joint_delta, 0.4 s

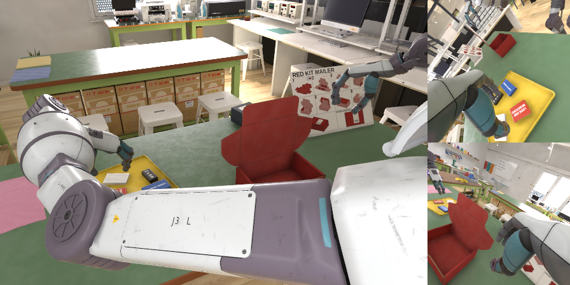R joints 35 44 8 129 58 -83 16, 613 -313 288, 12 22 -97, 95 25 18, 45, tips 21 25 153, 30 91 155, 5 91 155. L joints 82 38 -38 48 90 -89 -105, 864 416 131, 23 -4 -97, 15 99 0, 72, tips 22 -11 153, 30 -104 154, 6 -104 154. Torso joints 466. Base. Camera 54 486 685, 75 -41 -53, -48 -88 -1

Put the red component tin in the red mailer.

R499499499499499501499501t500500500i500500500m500500500 L497473475438505511423501i500500500m500500500 B500500500
